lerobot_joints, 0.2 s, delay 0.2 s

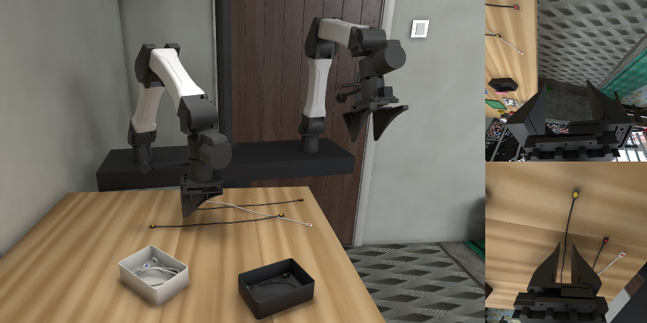R joints 26 37 86 58 90 -62, 433 -162 844, -1 0 -100, -100 3 1, 22. L joints -5 4 95 59 89 10, 399 320 1002, 37 2 -93, -24 97 -7, 75. Camera 1192 -143 1249, -93 16 -34, 17 99 0
{"right_j1.pos": 26.0, "right_j2.pos": 37.3, "right_j3.pos": 85.5, "right_j4.pos": 57.7, "right_j5.pos": 90.1, "right_j6.pos": -62.5, "right_grip.pos": 29, "left_j1.pos": -5.1, "left_j2.pos": 3.8, "left_j3.pos": 95.2, "left_j4.pos": 59.3, "left_j5.pos": 89.2, "left_j6.pos": 9.6, "left_grip.pos": 100}

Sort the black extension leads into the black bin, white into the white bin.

{"right_j1.pos": 26.1, "right_j2.pos": 38.1, "right_j3.pos": 89.0, "right_j4.pos": 52.7, "right_j5.pos": 90.2, "right_j6.pos": -64.1, "right_grip.pos": 29, "left_j1.pos": -5.1, "left_j2.pos": 3.8, "left_j3.pos": 95.2, "left_j4.pos": 59.3, "left_j5.pos": 89.2, "left_j6.pos": 9.6, "left_grip.pos": 100}
